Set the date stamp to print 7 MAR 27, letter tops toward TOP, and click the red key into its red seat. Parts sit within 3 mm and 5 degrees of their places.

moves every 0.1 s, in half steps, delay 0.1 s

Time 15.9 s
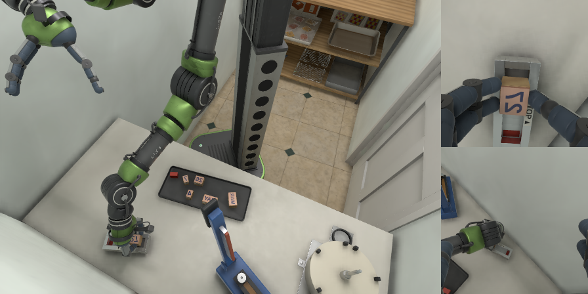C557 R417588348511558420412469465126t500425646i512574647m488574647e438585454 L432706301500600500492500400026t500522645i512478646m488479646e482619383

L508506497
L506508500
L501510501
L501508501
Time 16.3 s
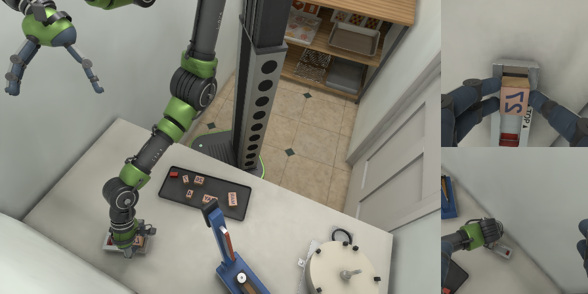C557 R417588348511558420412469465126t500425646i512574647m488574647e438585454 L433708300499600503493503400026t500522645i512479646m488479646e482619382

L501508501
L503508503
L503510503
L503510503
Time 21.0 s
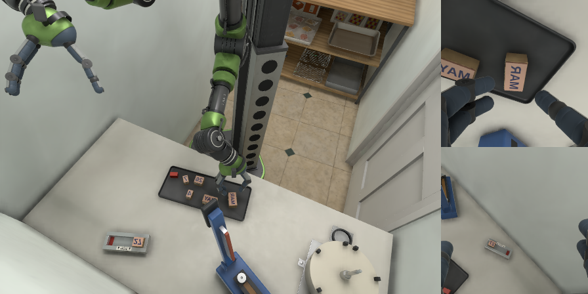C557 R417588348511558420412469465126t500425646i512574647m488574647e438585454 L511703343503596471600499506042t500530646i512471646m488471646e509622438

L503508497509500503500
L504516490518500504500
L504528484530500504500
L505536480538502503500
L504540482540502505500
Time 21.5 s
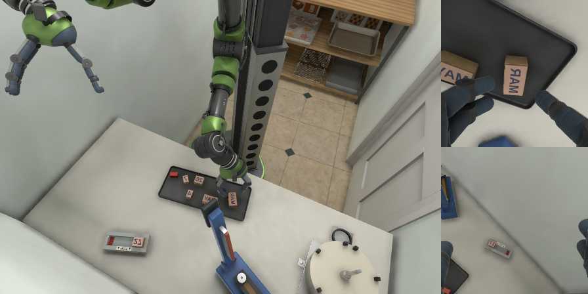C557 R417588349511558420412469465126t500425646i512574647m488574647e438585454 L512705342502598478600499506042t500530646i512471646m488471646e507623433

L504540484535502503500
L503538491524500504500
L503532497
L501522501
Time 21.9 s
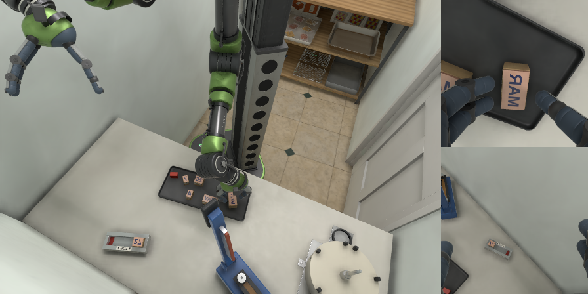C557 R417588348511558420412469465126t500425646i512574647m488574647e438585454 L512712339500600498600500505042t500530646i512471646m488471646e504626420

hold
hold
hold
hold
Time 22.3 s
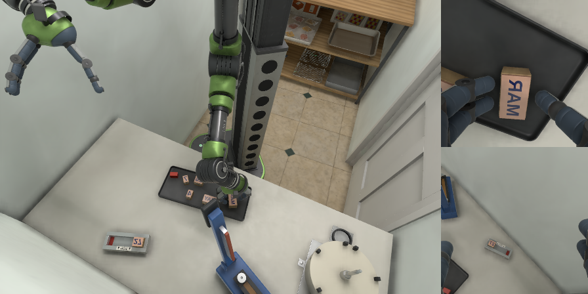C557 R417588349511558420412469465126t500425646i512574647m488574647e438585454 L512715339500600500600500506042t500530646i512471646m488471646e504626418

hold
L501500501t500496500i500504500m500504500
L500500500t500495500m500505500
Lt500495500i500504500
Lt500495500i500504500m500505500
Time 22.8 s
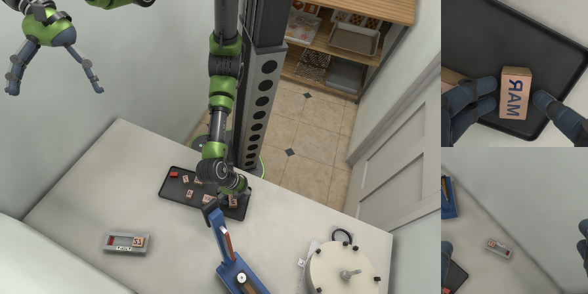C557 R417588348511558420412469465126t500425646i512574647m488574647e438585454 L512715339500600500600500506035t500527646i512474646m488475646e504626417

Lt500495500i500504500m500505500
L501496501i500504500
L503480503t500498500i500501500m500501500
L499464501499504499500t500496498i500502499m500503499
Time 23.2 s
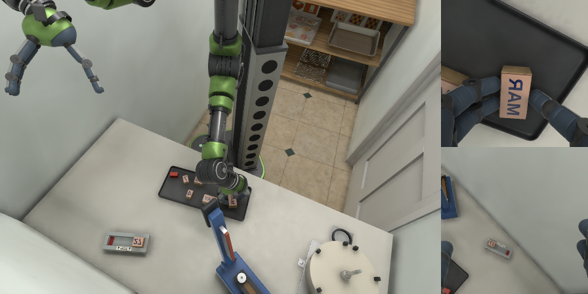C557 R417588348511558420412469465126t500425646i512574647m488574647e438585454 L512715339500600500600500506028t500523646i512478646m488478647e504626417

L484448496493516499500t500492497i500504498m500505498
L460442487483534498500
L423446473470554496500i500506499m500506498
L390456459459568497500
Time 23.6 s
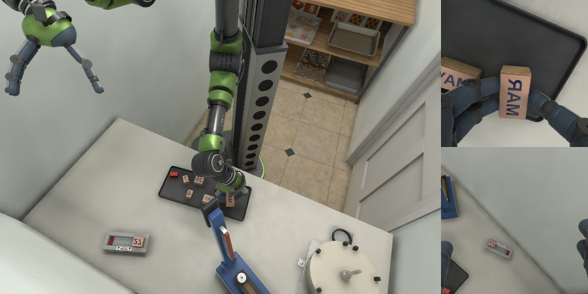C557 R417588348511558420412469465126t500425646i512574647m488574647e438585454 L508708337500600495600499495026t500521645i512478646m488478646e505626421

L364468448459576499500
L352476441463578501500
L344480437473576499500
L343484435482576499500
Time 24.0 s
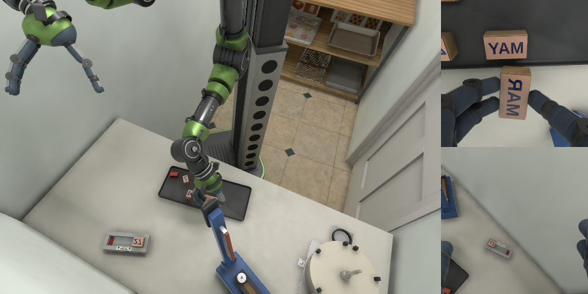C557 R417588349511558420412469465126t500425646i512574647m488574647e438585454 L487702328496597475590493457026t500521645i512478646m488478646e510625425

L343486435487574496500
L343490435490574493500
L342492434493574490500
L342494434498576487500
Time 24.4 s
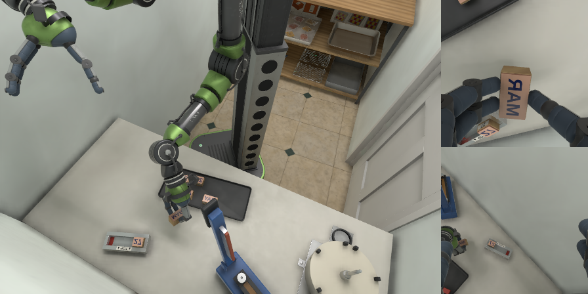C557 R417588348511558420412469465126t500425646i512574647m488574647e438585454 L462701318488595472565486425026t500521645i512478646m488478646e507626416

L343496433509576481500
L346498433519576474500
L357502435529574470500
L376506445533570471500
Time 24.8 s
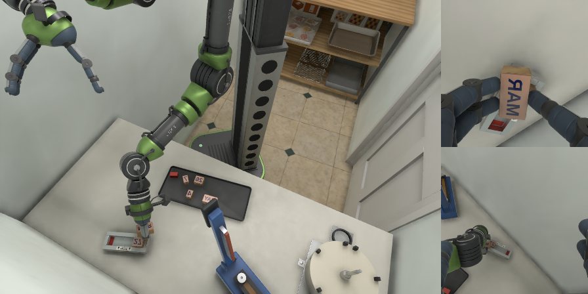C557 R417588349511558420412469465126t500425646i512574647m488574647e438585454 L436701308489598483527486405026t500521645i512478646m488478646e494625400

L411512459528556477500
L444516477519542485500
L473512491511526491500
hold
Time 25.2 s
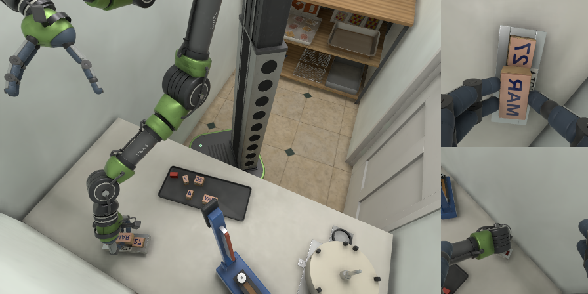C557 R416588348511558420412469465126t500425646i512574647m488574647e438586454 L422704301499600499496499400026t500521645i512478646m488478646e478618382

hold
hold
L501498501499500501500
hold
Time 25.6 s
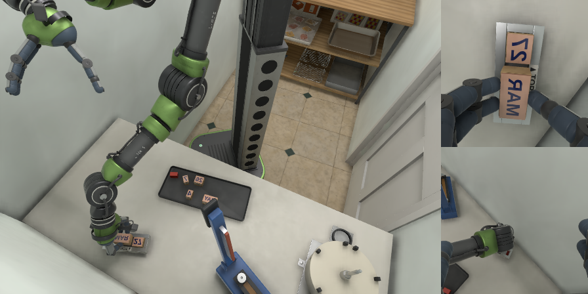C557 R417588349511558420412469465126t500425646i512574647m488574647e438586454 L421704301500600501492501400026t500521645i512478646m488478646e475616379

hold
L503498503500500500500
L504498501501500499500
L503498500506500497500
L501502499
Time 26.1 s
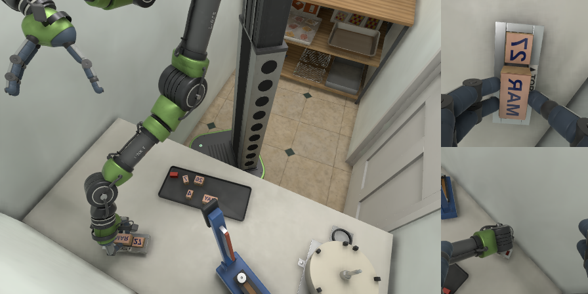C557 R417588348511558420412469465126t500425646i512574647m488574647e438586454 L421705301500600501492501400026t500521645i512478646m488478646e476616379

L501508499
L503512503
L503512503
L503512503
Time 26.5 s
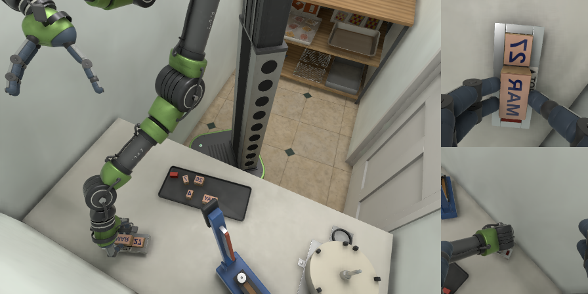C557 R417588348511558420412469465126t500425646i512574647m488574647e438586454 L421706301502600503492503400026t500521645i512478646m488478646e474615377

L503512503
L503512503
L503512503
L503510503
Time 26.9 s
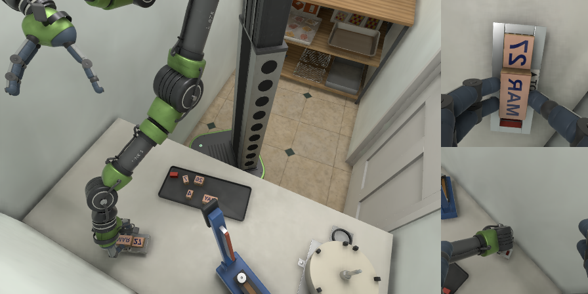C557 R417588348511558420412469465126t500425646i512574647m488574647e438586454 L422709301502600503492503400026t500521645i512478646m488478646e473614376

L503510503
L503508503
L503508503
hold
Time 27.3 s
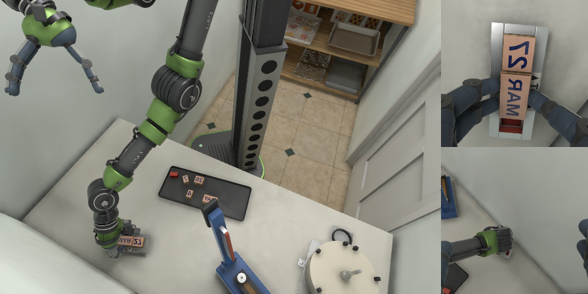C557 R417588348511558420412469465126t500425646i512574647m488574647e438586454 L422711301502600503492503400026t500521645i512478646m488478646e472613375

hold
Lt500495499i500506498
hold
hold
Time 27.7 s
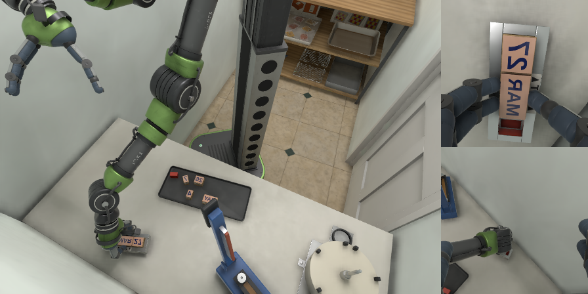C557 R417588348511558420412469465126t500425646i512574647m488574647e438586454 L422712301501600503492503400026t500521645i512478646m488478646e472613374

hold
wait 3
L503494503t500497499i500503499m500503499
Lt500501500i500501500m500501500
Lt500502500i500498500m500498500
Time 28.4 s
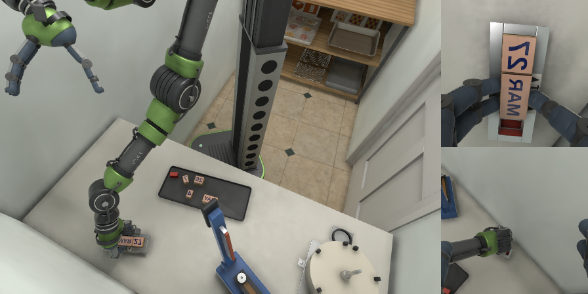C557 R417588348511558420412469465126t500425646i512574647m488574647e438586454 L422712301501600503492503400026t500522645i512479646m488479646e472613374

L501492501t500503500i500497500m500497500
L503476503500494500500t500503500i500496500m500496500
L506460506497486500500t500505500i500494500m500494500
L510458515492464506500
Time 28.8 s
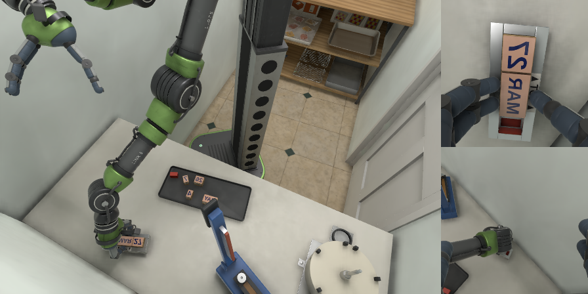C557 R417588348511558420412469465126t500425646i512574647m488574647e438586454 L422711301501600503493503400032t500525645i512476646m488476646e472613375

L519464526485440513500t500503500
L529474539478418523500t500502500
L536480549474404530500
L542484554475398534500
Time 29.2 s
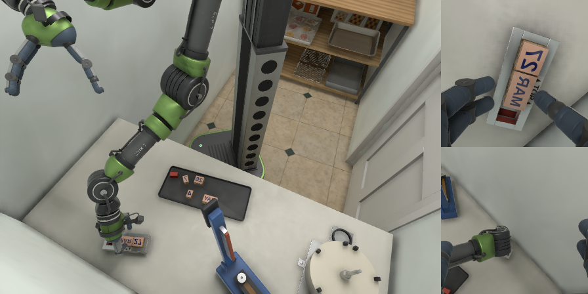C557 R417588348511558420412469465126t500425646i512574647m488574647e438586454 L424705304496600496520497402041t500529645i512471646m488472646e477618383

L545486557481394537500
L549488561489392537500
L549490564498392537500
L552492567508392532500
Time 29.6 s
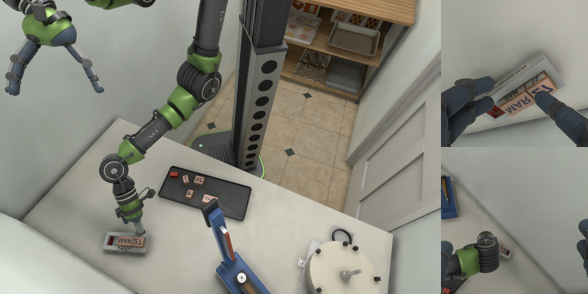C557 R417588349511558420412469465126t500425646i512574647m488574647e438585454 L431703312483596479571497429042t500530645i512471646m488471646e486623394

L554494568515392531500
L554496571520392528500
L557496574523392528500
L555496575525392526500
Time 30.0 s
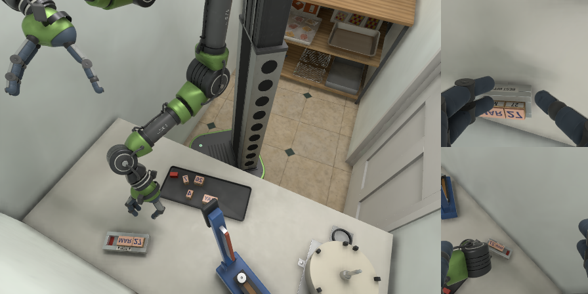C557 R417588348511558420412469465126t500425646i512574647m488574647e438585454 L439702322480594473597515482042t500530645i512471646m488471646e492625400

L557498577526390528500
L558498578525390526500
L560498579525390526500
L561498581525392526500
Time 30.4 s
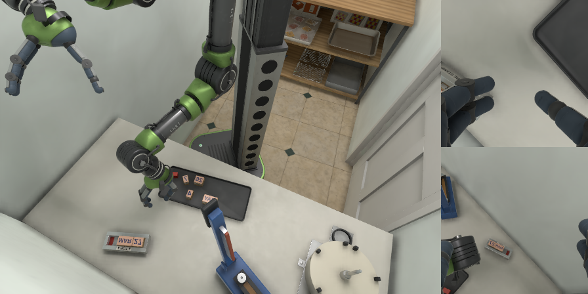C557 R417588348511558420412469465126t500425646i512574647m488574647e438585454 L448702334482595474586528543042t500530645i512471646m488471646e498626405

L563498582525392526500
L563500582522392526500
L564500583520394525500
L560500579519400524500
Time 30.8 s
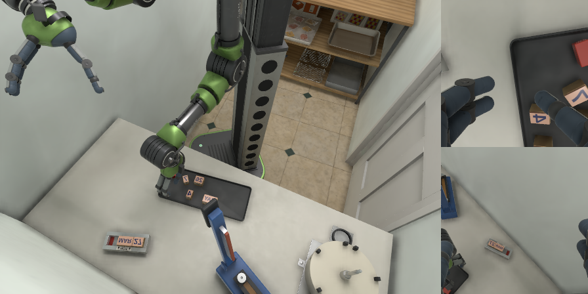C557 R417588348511558420412469465126t500425646i512574647m488574647e438585454 L458702347483596476542529586042t500530645i512471646m488471646e506626416

L554498574517412522500
L545498563513428518500
L536498552509444514500
L523500533506464508500
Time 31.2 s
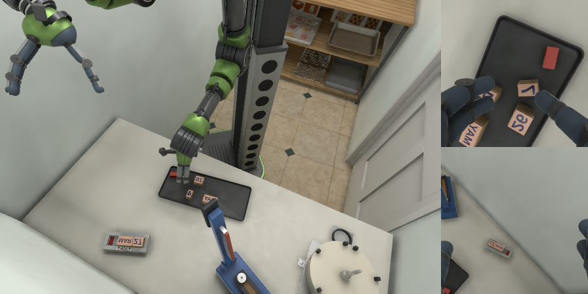C557 R417588349511558420412469465126t500425646i512574647m488574647e438585454 L467702358483596477490522597042t500530645i512471646m488471646e512624431

L513500518
hold
L503498503
hold
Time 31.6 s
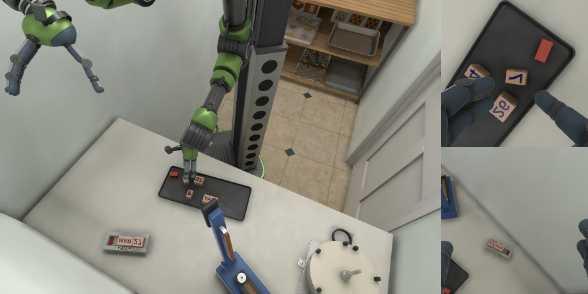C557 R417588349511558420412469465126t500425646i512574647m488574647e438585454 L470702362483596477475519595042t500530645i512471646m488471646e513622436

hold
L497506497507500496500
L494516492514500491500
L488530486524500484500
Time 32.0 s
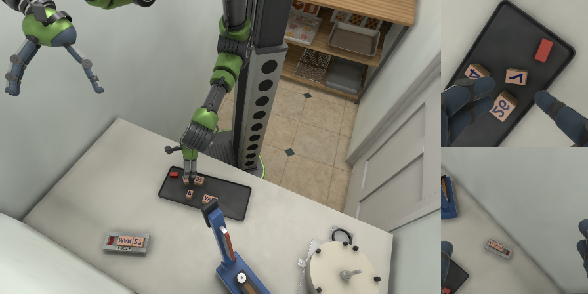C557 R417588348511558420412469465126t500425646i512574647m488574647e438585454 L470703362484596477474518595042t500530645i512471646m488471646e513622436

L487540485531502480500
L487542485532502478500
L490542487528500480500
L494538494519500485500
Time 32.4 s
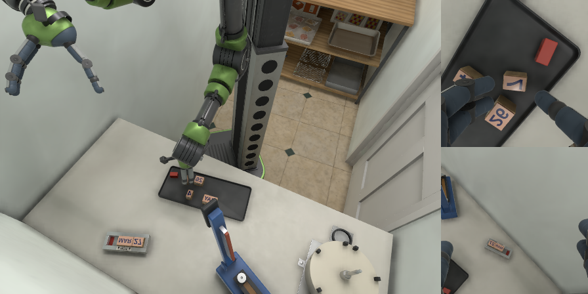C557 R417588348511558420412469465126t500425646i512574647m488574647e438585454 L468708360493599492476507597042t500530645i512471646m488471646e508625423

L499532499
L501520501
hold
hold
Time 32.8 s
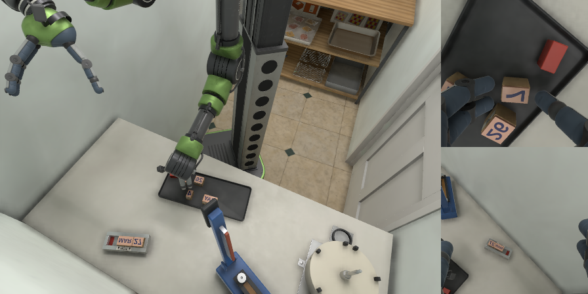C557 R417588348511558420412469465126t500425646i512574647m488574647e438585454 L467714359500600500476500597042t500530645i512471646m488471646e505626415

hold
hold
hold
L500500503
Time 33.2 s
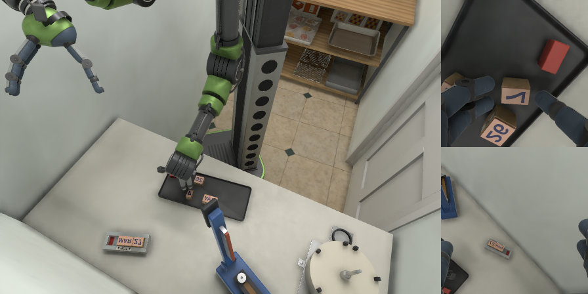C557 R417588348511558420412469465126t500425646i512574647m488574647e438585454 L467715359500600500476500597042t500530645i512471646m488471646e505626415

L499500501
hold
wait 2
L501500501t500496500i500503500m500503500
L502502504t500495500i500509500m500504500
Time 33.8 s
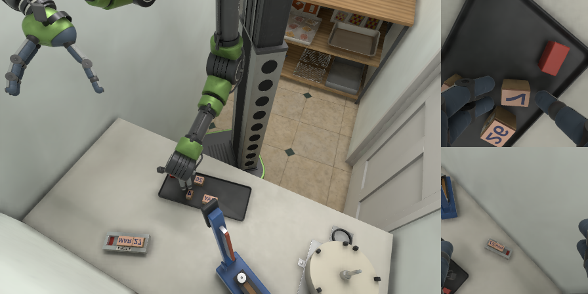C557 R417588348511558420412469465126t500425646i512574647m488574647e438585454 L467715359500600500476500597042t500530645i512471646m488471646e505626414

Li500504500m500504500
Lt500495500i500504500m500504500
Lt500495500i500504500m500504500
L501496501m500504500
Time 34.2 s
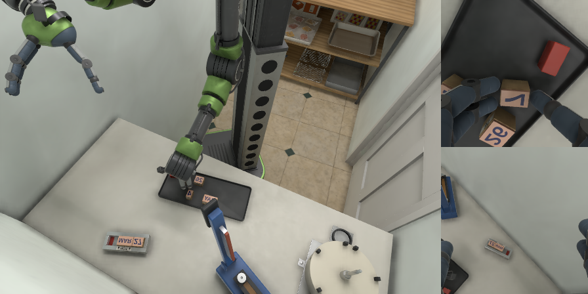C557 R417588348511558420412469465126t500425646i512574647m488574647e438585454 L467715359500600500476500597031t500524645i512477646m488476646e505626414

L501482501t500499500i500500501m500501500
L501466501499502501500t500497499i500501500m500501500
L497452497497514503500t500494498i500504498m500503499
L493448493494532503500t500493498i500506498m500504499
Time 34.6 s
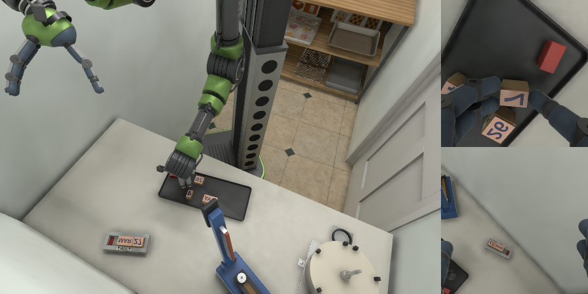C557 R417588348511558420412469465126t500425646i512574647m488574647e438585454 L467712359499600500477500597028t500522645i512478647m488477646e505626415

L481454482486558506500t500493498i500507498m500506499
L471464470479580508500
L458472457472594509500
L451478447468602508500
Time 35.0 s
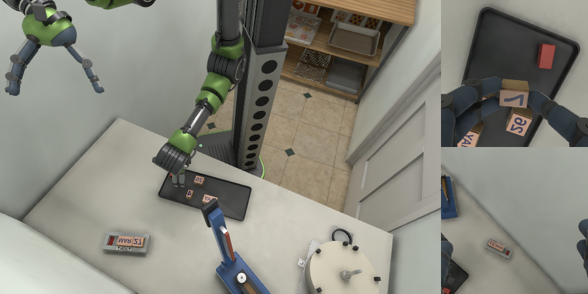C557 R417588349511558420412469465126t500425646i512574647m488574647e438585454 L463706355495600492509508599026t500521645i512479646m488478647e506626415

L445480442466604504500
L442482439466606498500
L438484435466608492500
L435486432469608487500
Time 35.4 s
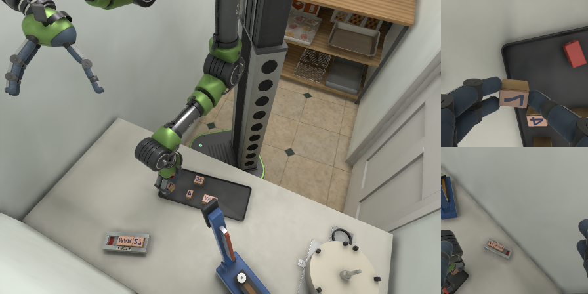C557 R417588348511558420412469465126t500425646i512574647m488574647e438585454 L454703345485597480561525576026t500521645i512479646m488478647e503626412

L433488431473608482500
L432488429474608478500
L432488429474608475500
L432490429474608475500
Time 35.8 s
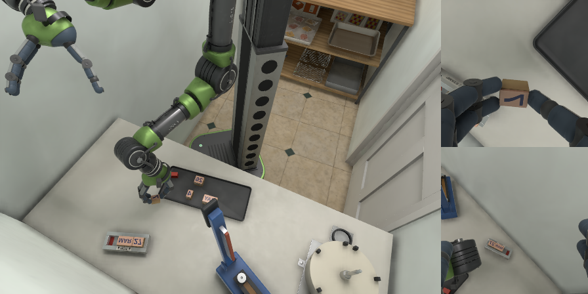C557 R417588348511558420412469465126t500425646i512574647m488574647e438585454 L443701334480595476594526524026t500521645i512479646m488478647e497626405

L432490429474606475500
L433492431475606474500
L433492431478606471500
L433494431485608466500
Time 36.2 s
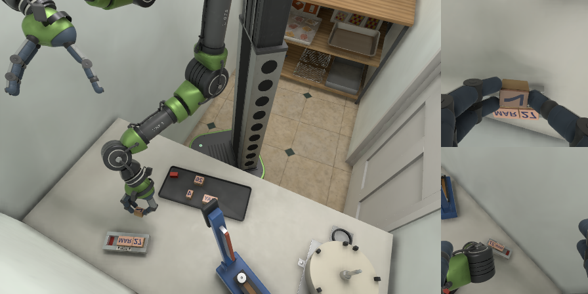C557 R417588348511558420412469465126t500425646i512574647m488574647e438585454 L430700320479595475590509457026t500521645i512479646m488478647e489624398

L435496432492606465500
L438498432502606463500
L442500436509604462500
L446502440515602464500
